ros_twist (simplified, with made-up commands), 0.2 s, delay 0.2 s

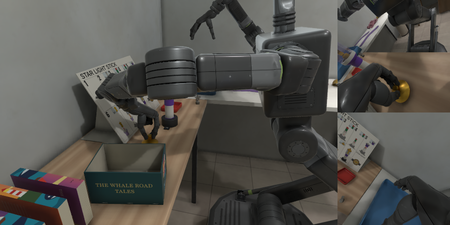R 375 -403 334, 0 0 -100, 100 0 0, 96, tips 15 -12 123, 21 106 124, 4 106 125, -13 107 122, -28 104 102. L 473 191 40, 0 0 -100, 64 77 0, 9, tips 15 -34 125, 25 -58 126, 7 -58 125, -10 -40 63, -21 -40 57. Base. Camera 198 812 415, 28 -88 -39, -96 -29 -3

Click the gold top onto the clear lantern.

right_twist: {linear: {x: 0.000, y: 0.000, z: 0.000}, angular: {x: 0.00, y: 0.00, z: 0.00}}
right_gripper: {position: 0.096}
right_thumb: {thumb_x: 0.000, thumb_y: 0.000, thumb_z: 0.000}
right_index: {index_x: 0.000, index_y: 0.000, index_z: 0.000}
right_middle: {middle_x: 0.000, middle_y: 0.000, middle_z: 0.000}
right_ring: {ring_x: 0.000, ring_y: 0.000, ring_z: 0.000}
right_little: {little_x: 0.000, little_y: 0.000, little_z: 0.000}
left_twist: {linear: {x: 0.002, y: 0.002, z: 0.091}, angular: {x: 0.00, y: 0.00, z: 0.00}}
left_gripper: {position: 0.000}
left_thumb: {thumb_x: 0.000, thumb_y: 0.000, thumb_z: 0.000}
left_index: {index_x: 0.000, index_y: 0.000, index_z: 0.000}
left_middle: {middle_x: 0.000, middle_y: 0.000, middle_z: 0.000}
left_ring: {ring_x: 0.000, ring_y: 0.000, ring_z: -0.009}
left_little: {little_x: -0.002, little_y: 0.000, little_z: -0.008}
cmd_vel: {linear: {x: 0.000, y: 0.000}, angular: {z: 0.00}}
